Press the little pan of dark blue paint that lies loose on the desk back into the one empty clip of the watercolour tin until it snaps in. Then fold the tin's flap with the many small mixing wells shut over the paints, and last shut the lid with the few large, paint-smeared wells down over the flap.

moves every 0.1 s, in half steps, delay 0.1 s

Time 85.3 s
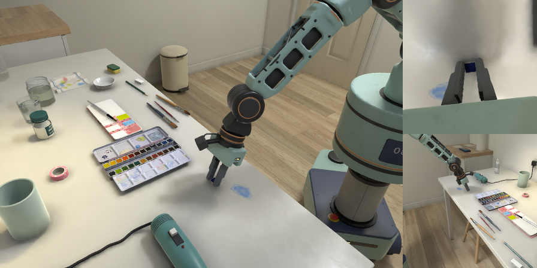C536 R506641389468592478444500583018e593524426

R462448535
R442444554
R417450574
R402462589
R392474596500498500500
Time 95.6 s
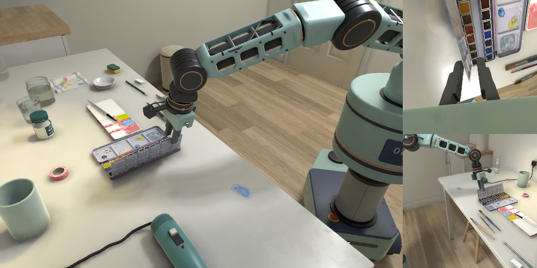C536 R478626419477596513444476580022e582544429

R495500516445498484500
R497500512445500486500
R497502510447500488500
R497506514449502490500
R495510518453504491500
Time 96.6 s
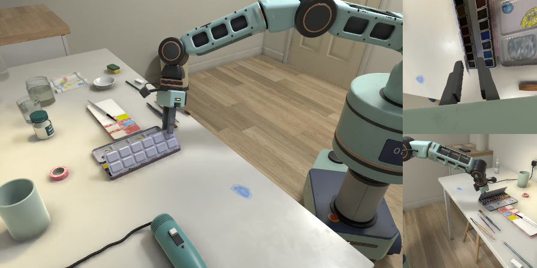C536 R475629426490588453446535577022e572550461

R491528519486504503500
R493526515
R493520511
R495516510
R495510508
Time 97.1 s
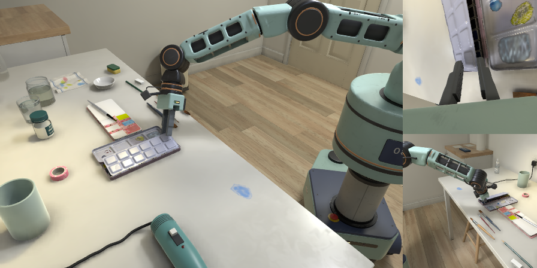C536 R474634430488582445448542574022e571555466

R493502511
R491498515
hold
hold
R498500504
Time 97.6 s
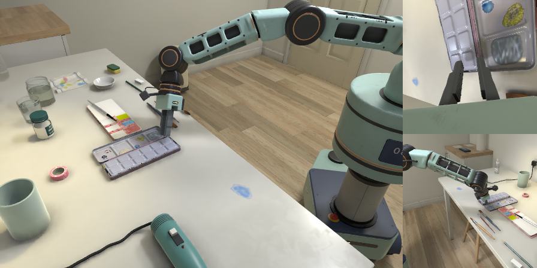C536 R472635432487582445448542574022e570558467

hold
hold
hold
R500494502507488508500
R500492506515474515500
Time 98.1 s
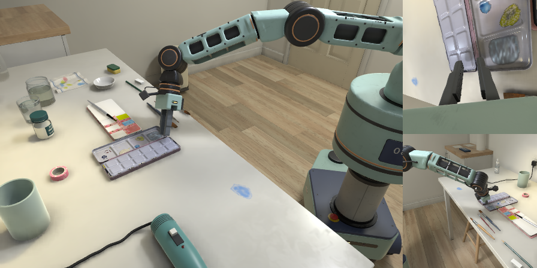C536 R472635433488582445448542574022e570559468

R501488512528454524500
R499490518538438531490
R500492526549428535500
R498494530555424534500
R496494532558424532500
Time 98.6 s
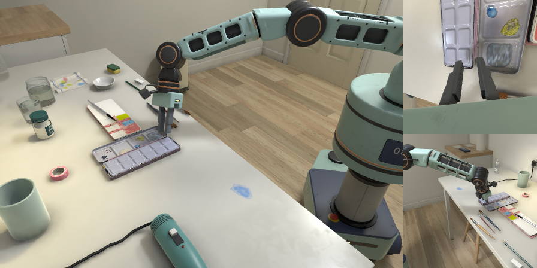C536 R472634435489589456424521562022e570557465

R495498536560426528500
R495500536562426524500
R495504538563426518500
R495506536563426514500
R492508535563426510500
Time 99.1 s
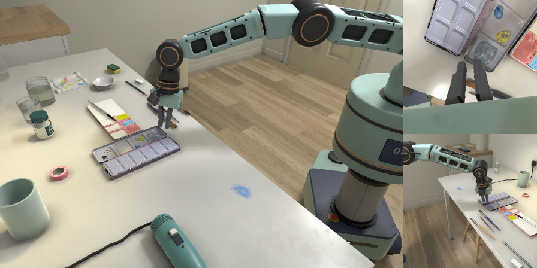C536 R471634441486598486403489520012e571554457

R492510533563424506500
R492512529562424502500
R494512525556428498500
R493510521550434496500
R495508514540446493500
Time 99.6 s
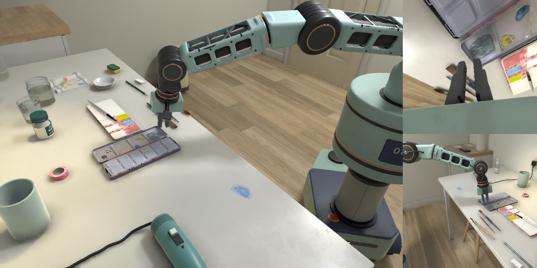C536 R470636447481597517407488467012e572556448

R497508510532458494500
R498506504520474495500
hold
hold
hold
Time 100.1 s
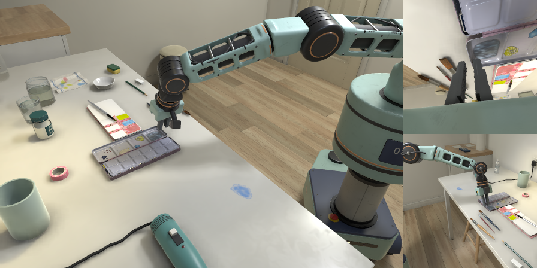C536 R469637449478593530419500442012e573559444

hold
R498508502
R498518502
R498524504
R498524502
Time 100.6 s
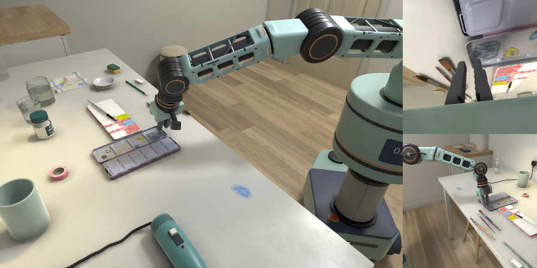C536 R469639449478593530419500441012e573560444

R500516502
R500510500
hold
hold
R500500500500500500488
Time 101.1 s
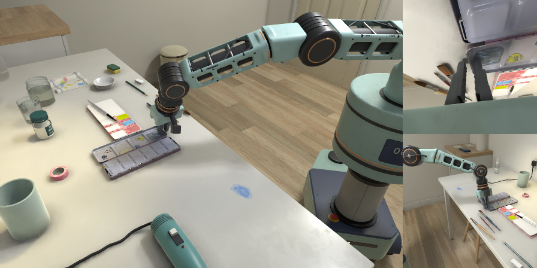C536 R469642449478593530419500441012e572562444

hold
hold
hold
hold
hold
hold
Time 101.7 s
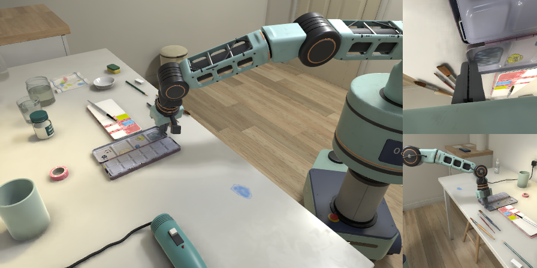C536 R469642449478593530419500441000e572562444

R506498498500502500500
R512498493500506500500
R525498486500514500500
R537498481500520500500
R550498476500524500500
R560498476500528500500
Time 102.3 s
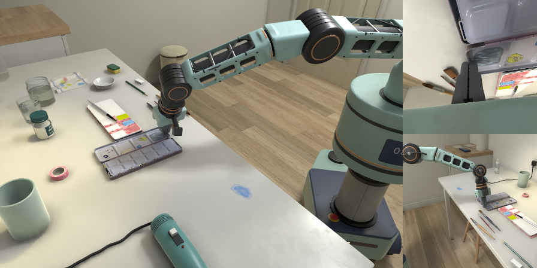C536 R472642448480593532415500447000e573559442

R567498479500530500500
R571498483500530500500e527444454
R565500487500526500500e525452458
R556500494500522498510
R538500497500514498506
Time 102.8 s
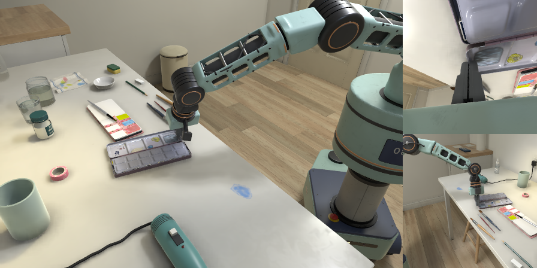C536 R484642444486593535407500463000e578549434

hold
R510498499
R504498500498500500500
R502498500488500497500
R502498498475500492500
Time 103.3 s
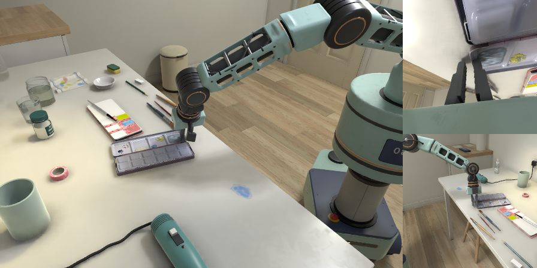C536 R488642444488593535406500467012e580546432

R502498498463500487500
R502498496455500485500
R502500496449500484500
R502500496447500482500
R502498496445500482500
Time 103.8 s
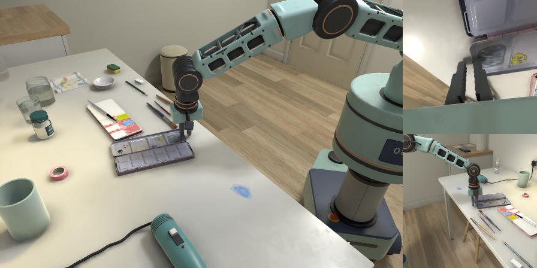C536 R488642443496599512406500467012e577544443

R502496496445500482500
R502494496445500482500
R502494496445500482500
R500494498445500482500
R502496498445500482500
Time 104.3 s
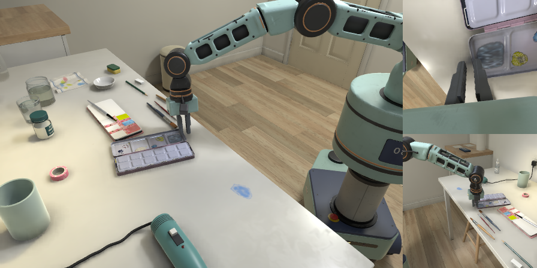C536 R488641442508597478406500467012e572549460

R500496500451500483500
R502498500461500487500
R502498500473500492500
hold
hold
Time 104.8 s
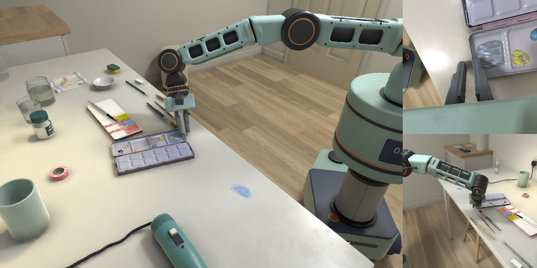C536 R488641442516587453406500467012e569563471

R500500500498500498488
R500500500
hold
hold
hold
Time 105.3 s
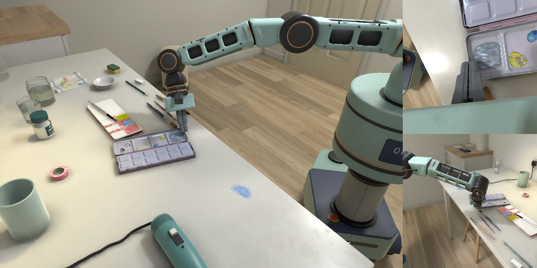C536 R488641442517586451406500467000e569566472

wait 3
R500494502508500503500
R498490504519500507500
R496484506533500512500
R495480508543500515500
R493476509549498519500
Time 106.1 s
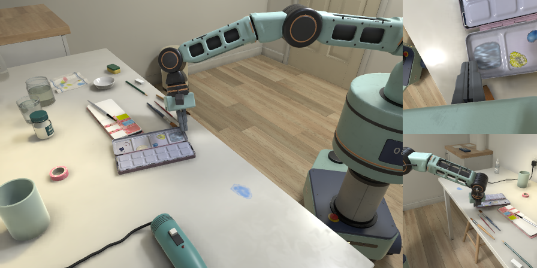C536 R488640443514590460406500467000e570561470

R491474511551496518500
R489474509554494520500
R487474509554494520500
R486474505554494520500
R486474505554494520500
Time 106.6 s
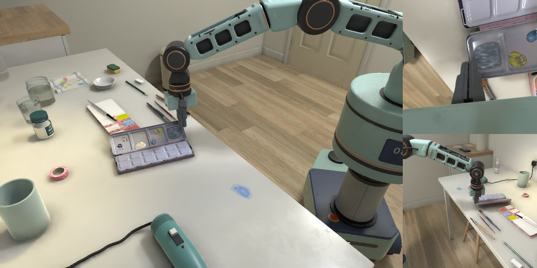C536 R486636444503600492406500465000e573547458

R486474503554494520500
R488474501554494520500
R488474499554494522500
R490474497554494522500
R492476495552494522500
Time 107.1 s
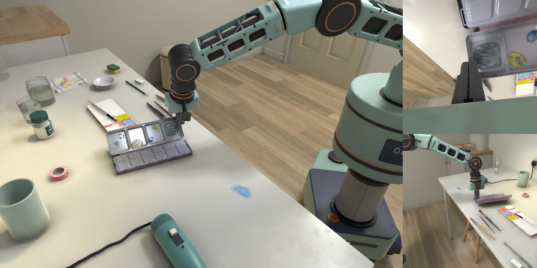C536 R484632445490596526408500461000e578542442

R495478492552494522500
R499478490552496522500
R501480488554498524500
R503480486554498524500
R505482486554500524500
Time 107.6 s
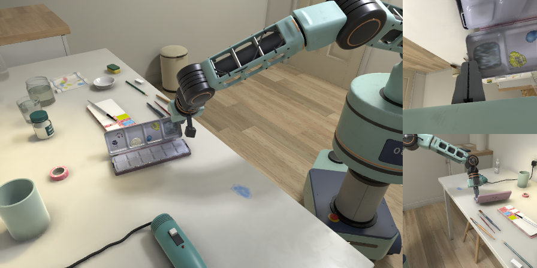C536 R483628444476580555409500459000e584544425

R507482483554500524500
R509484483552500524500e536574413
R509486483552500522500
R509488481552500522500
R509488481554500522500
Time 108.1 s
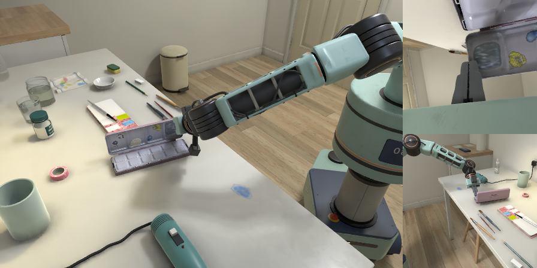C536 R484626441466553577409500459000e590555408

R509490479554500524500
R509492479554498524500
R509494479552498524500
R507496481543498519500
R507496485535500516500
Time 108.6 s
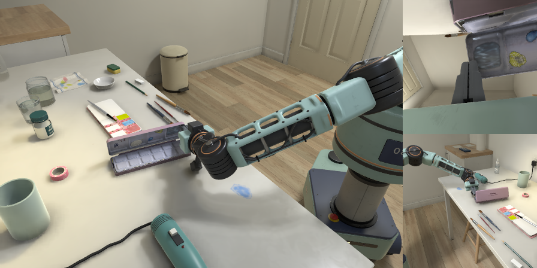C536 R486624437460519590409500459000e595573400

R503498492523500510500
R504498496
hold
hold
hold
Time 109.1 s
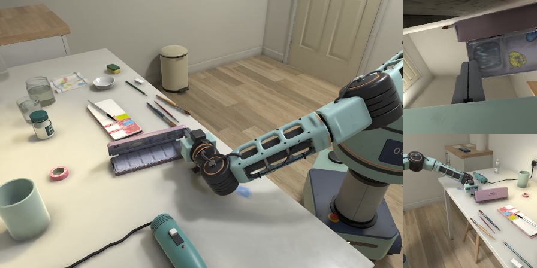C536 R486624436459505591409500459000e595583400

R500498500500500500510
R500498500500500500506
hold
hold
hold
hold
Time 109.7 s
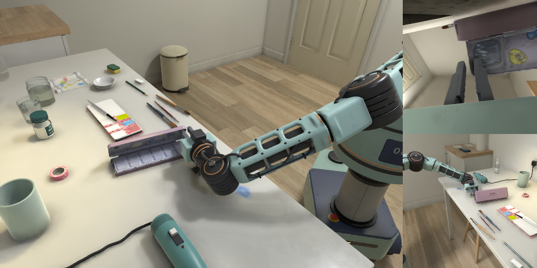C536 R486624436459505591409500459012e595583400

R502502500492500497500
R502504496477500490500
R503506492463500485500
R507510483452500479500
R510516477448500478500
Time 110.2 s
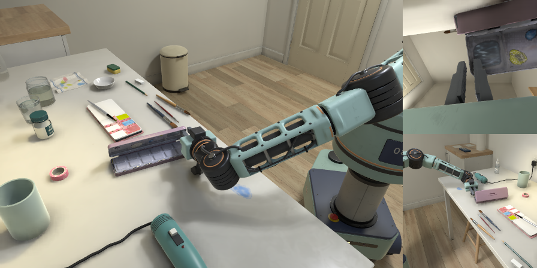C536 R487625435460517590409500459012e596578399

R514524469446500478500
R515532463446500478500
R517538459446500476500
R519540459446500476500
R519542459446500476500
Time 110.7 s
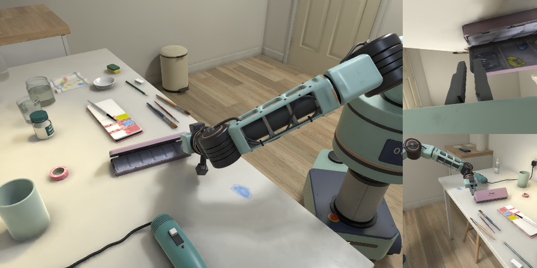C536 R489630429465551578409500459012e595562401

R517540461446500478500
R516538465448500478500
R514532469448500478500
R512526473446500476500
R509518479454500479500
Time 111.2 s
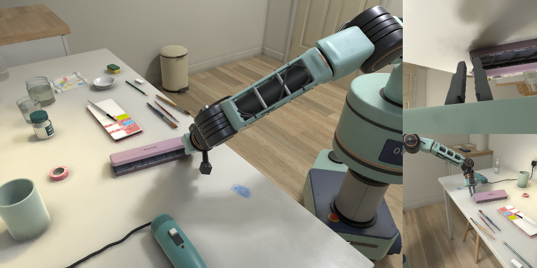C536 R492638423475578557409500459012e591551409

R507512485469500486500
R505508488
R507506487
R505504490
R503500492
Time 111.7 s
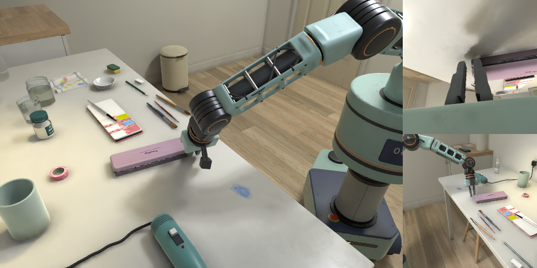C536 R494640420481588543409500459012e587546416

hold
hold
hold
R507480487496500498500
R514456475492500497540
R525422462488500495540
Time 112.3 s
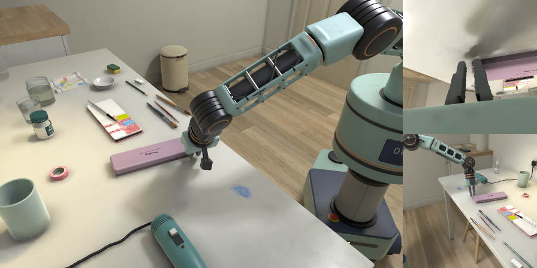C536 R494639418482589542409500459012e588546416

R533398458483500493540
R539382461481500493540
R540374465481500491540
R538382475483500491540
R533400482485500493528e529432518
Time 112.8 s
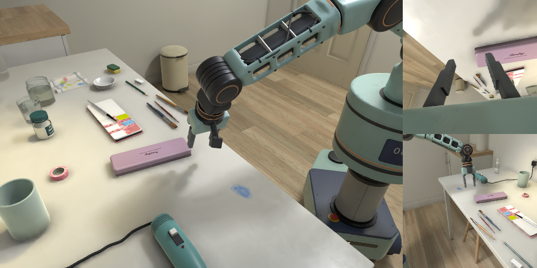C536 R500620411485593532409500459052e593532418

R523434490
R512462495
R506484498
hold
hold
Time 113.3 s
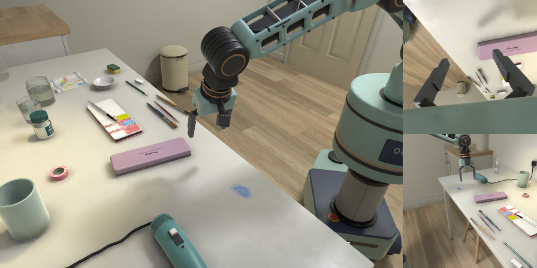C536 R504610409487595528409500459079e597523421

hold
hold
hold
hold
hold
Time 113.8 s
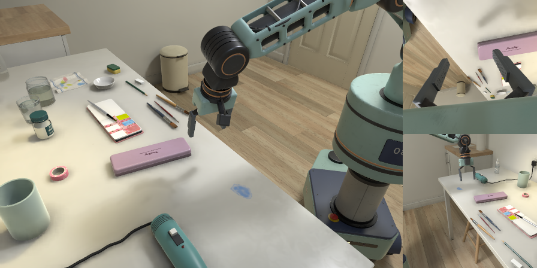C536 R504609409488595528409500459079e597523421

hold
hold
hold
hold
hold
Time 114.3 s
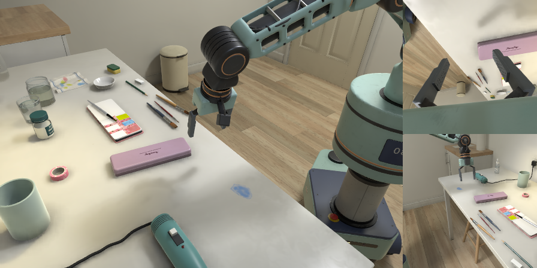C536 R504609409488595528409500459079e597523421

done
